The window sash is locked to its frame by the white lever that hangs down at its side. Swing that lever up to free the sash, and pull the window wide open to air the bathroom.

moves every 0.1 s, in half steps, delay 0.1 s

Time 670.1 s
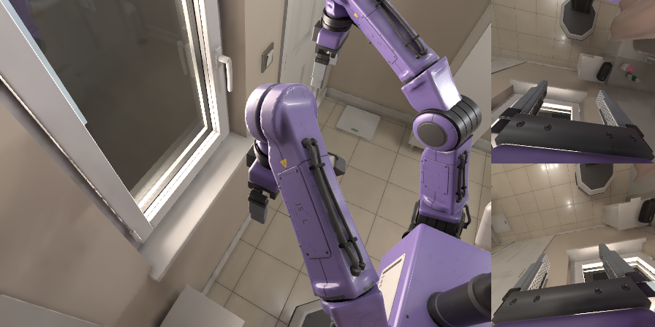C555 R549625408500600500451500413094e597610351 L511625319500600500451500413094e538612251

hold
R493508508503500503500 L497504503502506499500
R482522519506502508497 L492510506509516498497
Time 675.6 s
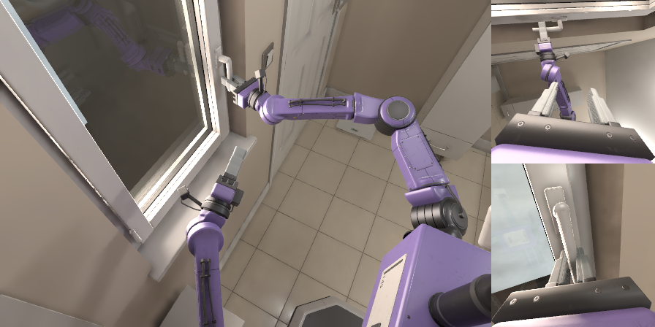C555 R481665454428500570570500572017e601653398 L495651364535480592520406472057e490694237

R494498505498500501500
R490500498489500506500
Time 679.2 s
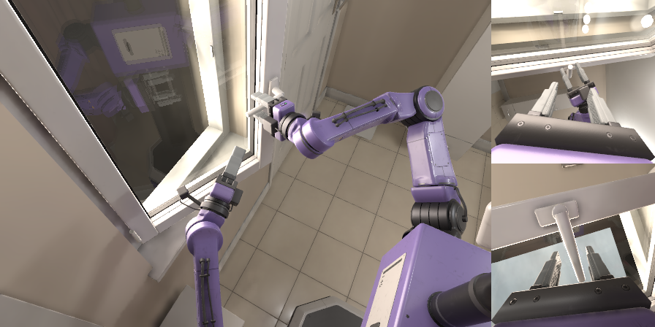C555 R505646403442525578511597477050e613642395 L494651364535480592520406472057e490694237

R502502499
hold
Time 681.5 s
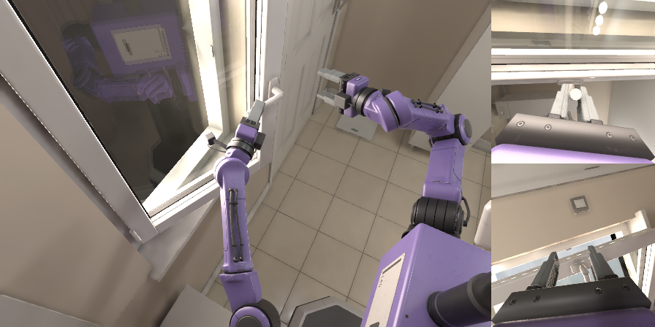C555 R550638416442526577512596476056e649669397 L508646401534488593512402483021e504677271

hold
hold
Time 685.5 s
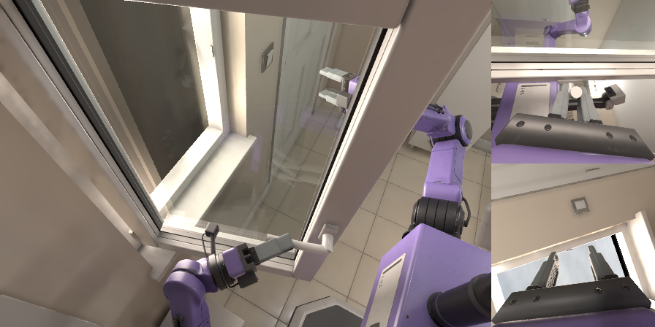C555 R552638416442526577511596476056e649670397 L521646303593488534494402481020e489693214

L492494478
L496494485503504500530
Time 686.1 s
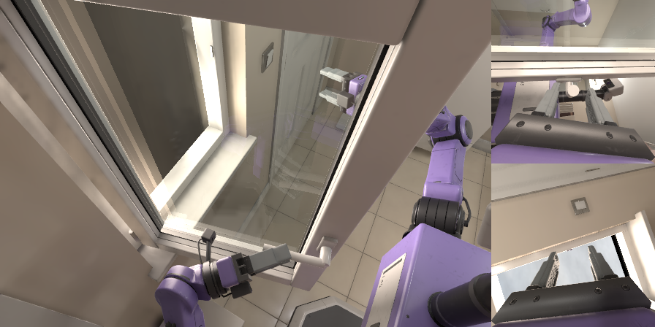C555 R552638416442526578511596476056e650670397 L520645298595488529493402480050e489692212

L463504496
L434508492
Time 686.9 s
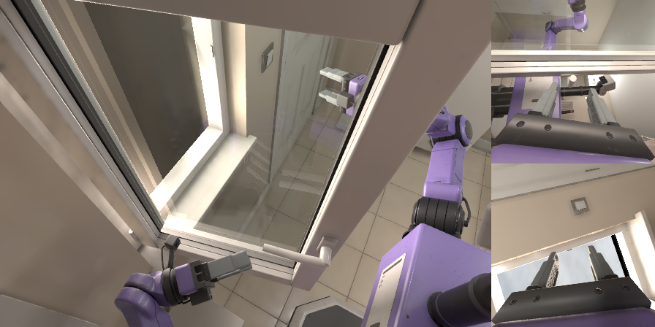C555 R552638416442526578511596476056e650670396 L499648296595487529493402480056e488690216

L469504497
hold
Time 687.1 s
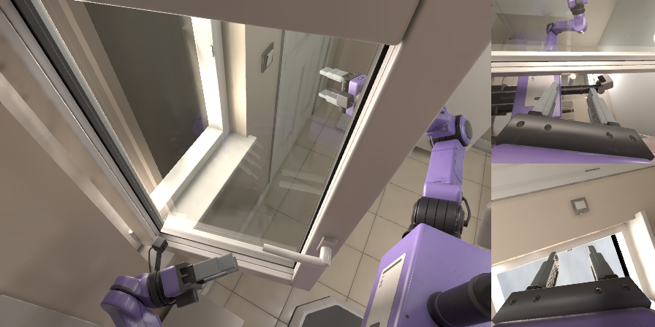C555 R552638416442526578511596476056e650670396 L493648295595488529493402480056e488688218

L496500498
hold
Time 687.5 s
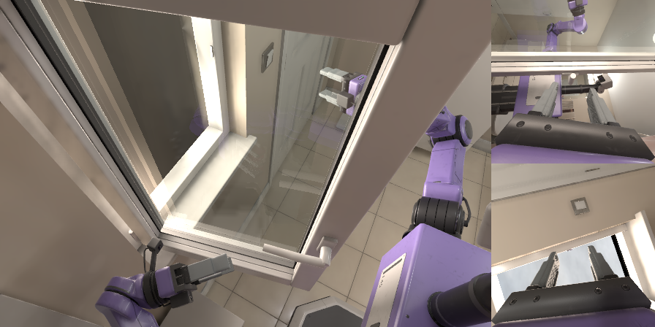C555 R552638416442526578511596476056e650670396 L491649295595488529493402480056e487688218

hold
hold
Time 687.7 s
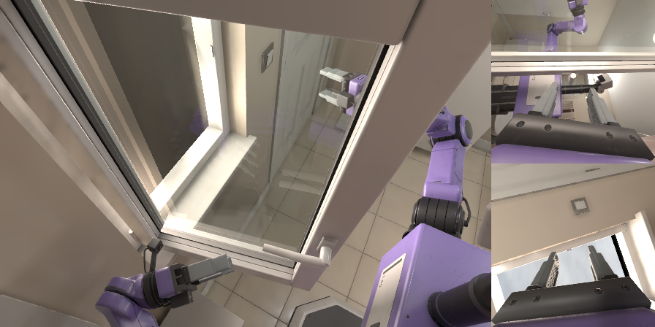C555 R552638416442526578511596476056e650670396 L491649295595488529493402480056e487688218

hold
hold
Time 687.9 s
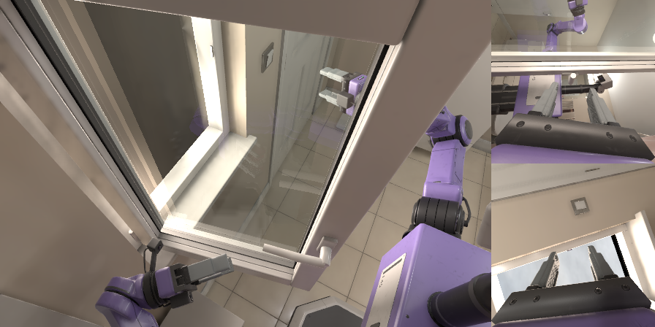C555 R552638416442526578511596476056e650670396 L491649295595488529493402480056e487688218

hold
hold
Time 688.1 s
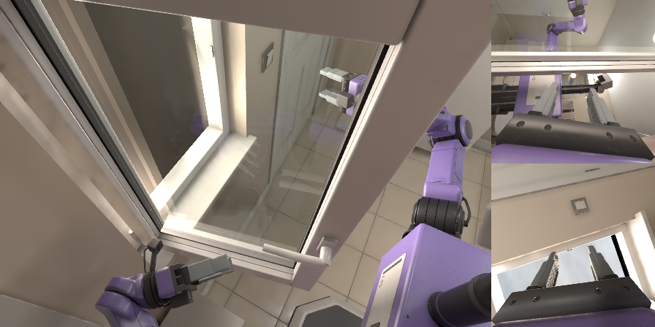C555 R552638416442526578511596476056e650670396 L491649295595488529493402480056e487688218

done
